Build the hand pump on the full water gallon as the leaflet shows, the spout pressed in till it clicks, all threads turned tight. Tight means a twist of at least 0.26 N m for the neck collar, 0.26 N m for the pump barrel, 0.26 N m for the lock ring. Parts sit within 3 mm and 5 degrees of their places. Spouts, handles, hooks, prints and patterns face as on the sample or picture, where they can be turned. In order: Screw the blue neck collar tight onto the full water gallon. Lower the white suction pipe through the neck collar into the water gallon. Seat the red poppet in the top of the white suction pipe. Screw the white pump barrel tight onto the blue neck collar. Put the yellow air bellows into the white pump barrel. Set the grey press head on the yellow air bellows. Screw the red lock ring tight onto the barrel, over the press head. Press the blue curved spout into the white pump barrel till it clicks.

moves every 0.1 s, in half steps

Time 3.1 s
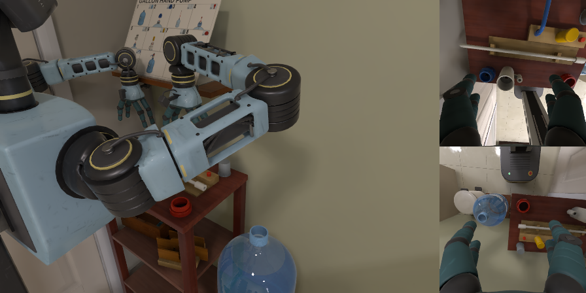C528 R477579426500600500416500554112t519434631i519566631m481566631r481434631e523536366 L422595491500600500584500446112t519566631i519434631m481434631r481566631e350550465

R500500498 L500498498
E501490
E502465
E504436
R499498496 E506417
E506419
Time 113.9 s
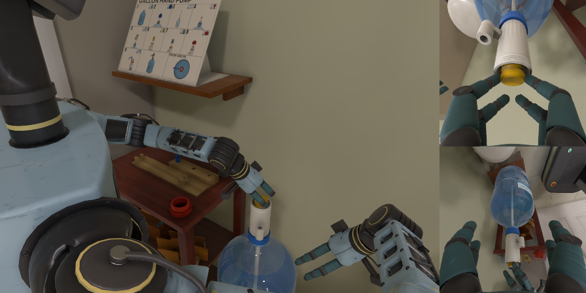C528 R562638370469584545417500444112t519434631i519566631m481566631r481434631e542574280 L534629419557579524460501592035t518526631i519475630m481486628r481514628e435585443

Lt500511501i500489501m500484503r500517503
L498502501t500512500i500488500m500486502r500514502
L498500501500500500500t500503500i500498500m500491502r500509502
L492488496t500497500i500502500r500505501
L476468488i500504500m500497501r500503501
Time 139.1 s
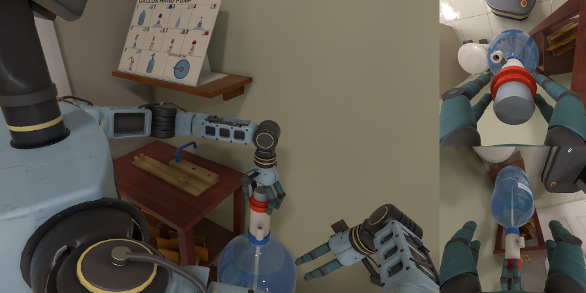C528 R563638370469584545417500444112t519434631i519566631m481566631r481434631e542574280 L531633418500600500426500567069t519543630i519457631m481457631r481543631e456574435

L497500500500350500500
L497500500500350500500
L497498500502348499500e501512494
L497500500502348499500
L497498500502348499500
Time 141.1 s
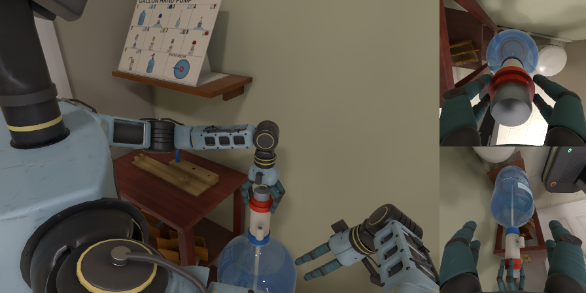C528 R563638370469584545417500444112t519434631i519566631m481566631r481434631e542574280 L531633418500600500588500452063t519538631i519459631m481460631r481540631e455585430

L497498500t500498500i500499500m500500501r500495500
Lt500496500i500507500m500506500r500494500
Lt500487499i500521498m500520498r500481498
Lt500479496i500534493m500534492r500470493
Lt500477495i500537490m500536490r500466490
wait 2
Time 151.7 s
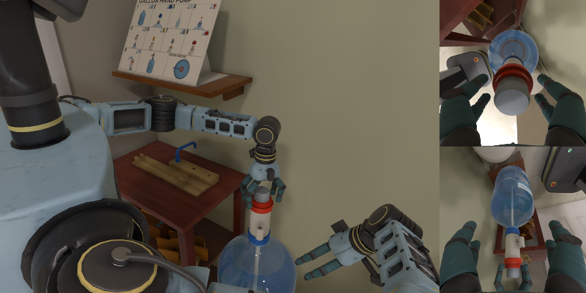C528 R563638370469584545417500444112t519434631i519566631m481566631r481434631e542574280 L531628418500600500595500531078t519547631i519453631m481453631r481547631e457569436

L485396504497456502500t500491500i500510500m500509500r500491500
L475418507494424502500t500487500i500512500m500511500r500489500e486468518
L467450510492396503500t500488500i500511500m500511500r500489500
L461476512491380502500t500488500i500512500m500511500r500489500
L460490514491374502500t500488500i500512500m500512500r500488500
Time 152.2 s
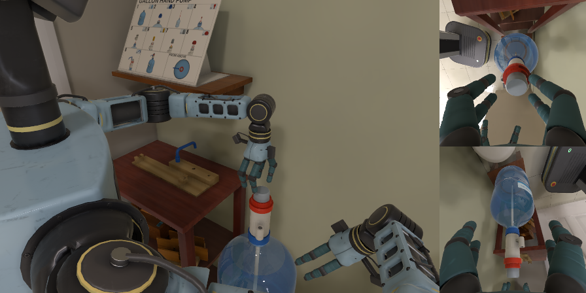C528 R563638370469584545417500444112t519434631i519566631m481566631r481434631e542574280 L526616419500600495562504579047t519531631i519467631m481466632r481534632e453564440

L457494513490372500500t500488500i500512500m500512500r500488500
L459496512489370499500t500495500i500505500m500511500r500489500e445508530
L459496512489370496500t500496500i500506500m500506500r500494500
L459496512491370495500i500505499m500504499r500496499
L457496513492372493500t500492498i500513497m500511497r500489497
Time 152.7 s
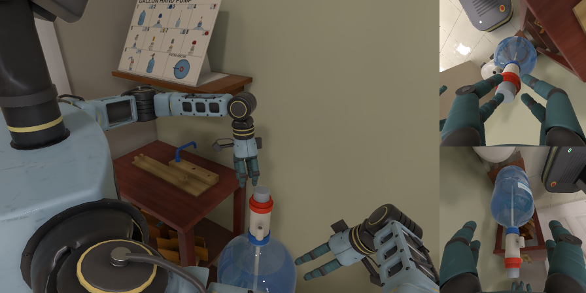C528 R562638370469584545417500444112t519434631i519566631m481566631r481434631e542574280 L519615422509599492478510597026t519521631i519478631m481478631r481522631e441566447

L458498518492374493500t500499500i500502500m500501500r500499500
L458500520493378491500t500501500m500499500
L458500525494380489500e438500518
L457502529493384488500
L456502534495386487500r500501500
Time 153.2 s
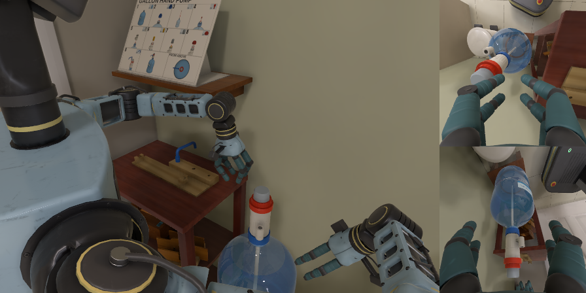C528 R562638370469584545417500444112t519434631i519566631m481566631r481434631e542574280 L511615427520598500414518549024t519520631i519480631m481479631r481521631e428567451

L455504540496390485500
L456506544498394484500
L456506547500398484500
L455508553502402483500
L456510557504404482500
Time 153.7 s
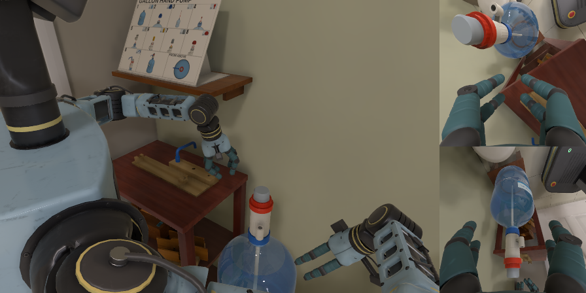C528 R562638370469584545417500444112t519434631i519566631m481566631r481434631e542574280 L502616437526595516406528481025t519521631i519479631m481479631r481521631e417567452

L455510563508408481500
L455512569510412480500e462496500
L453512573512414480500e464492500
L454514577514418482500e473498498
L454514581516420482500e480502498
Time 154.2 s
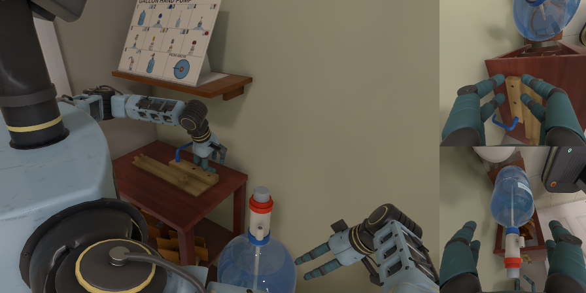C528 R562638370469584545417500444112t519434631i519566631m481566631r481434631e542574280 L493619452522590537437542435025t519521631i519479631m481479631r481521631e408567452

L454516584518422484500
L453516585522422486500
L454516584523424487500
L454516584524424492500
L457516584525424493500
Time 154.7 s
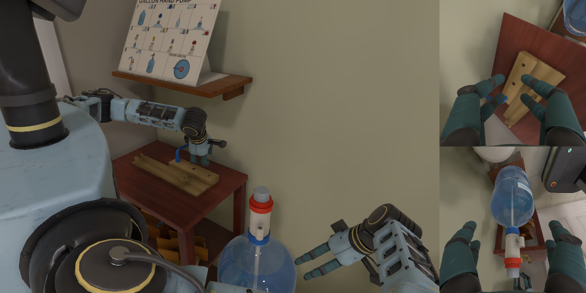C528 R562638370469584545417500444112t519434631i519566631m481566631r481434631e542574280 L484622470505582557482556419025t519521631i519479631m481479631r481521631e406568452

L455516586525424496500
L455518586526424497500
L457516587526424500500
L458516586525424503500e560520496
L458516586525422506500
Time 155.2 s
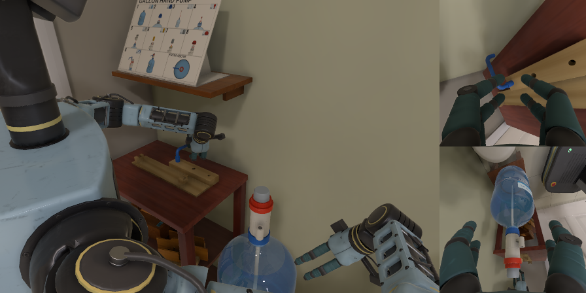C528 R562638370470584545417500444112t519434631i519566631m481566631r481434631e542574280 L475626488472572564523569431025t519521631i519479631m481479631r481521631e413572451

L458516586525422509500
L460516582523428510500
L464514571519436511500
L472510555515452509500
L482504532509470505500
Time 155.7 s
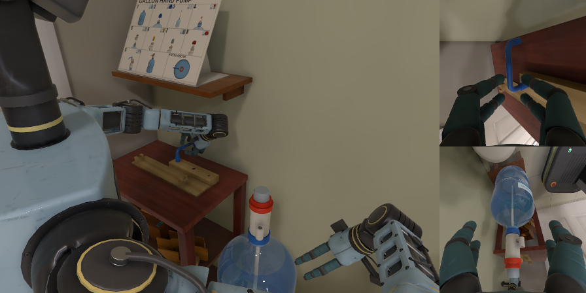C528 R562638370470584545417500444112t519434631i519566631m481566631r481434631e542574280 L467629503441561553544579457025t519521631i519479631m481479631r481521631e428576448

hold
hold
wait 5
L499498496
hold
L499498496
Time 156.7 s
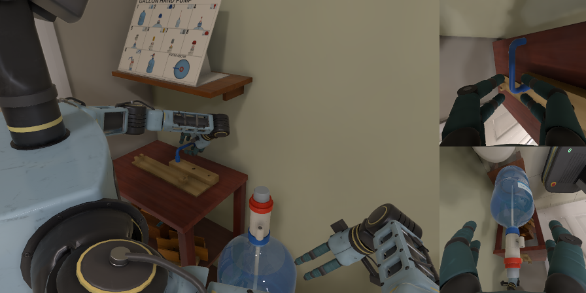C528 R562638370469584545417500444112t519434631i519566631m481566631r481434631e542574280 L467629504439560552545580460025t519521631i519479631m481479631r481521631e431577448

hold
hold
L488508507
L475518517
L467524523
L467524523
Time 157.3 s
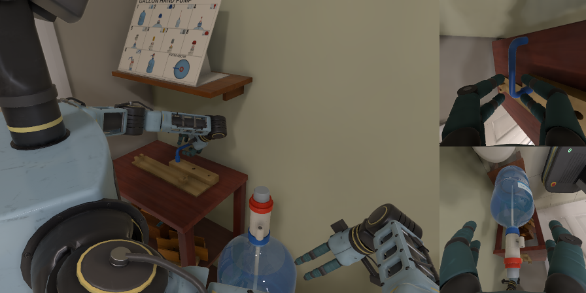C528 R562638370469584545417500444112t519434631i519566631m481566631r481434631e542574280 L464632506439560551545580460025t519521631i519479631m481479631r481521631e430578448

L477518516
Lt500496500i500505500m500504500r500495500
L494502499500502500500
Lt500496500i500505500m500504500r500495500
Lt500496500i500505500m500504500r500495500
